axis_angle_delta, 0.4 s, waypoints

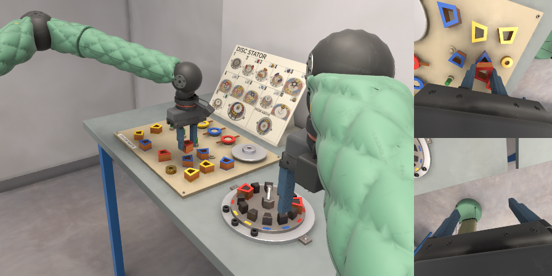R 587 -430 1123, 0 0 -100, 0 -100 0, 110. L 769 189 931, 0 1 -100, -100 -2 0, 31. Camera 244 -657 1437, 52 73 -44, 82 -57 2

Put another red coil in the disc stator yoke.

right position: 0.0 0.0 0.0
left position: 0.0 -15.6 0.1; rotation: 0.00 0.00 -1.00 26.9; gripper: 0.0
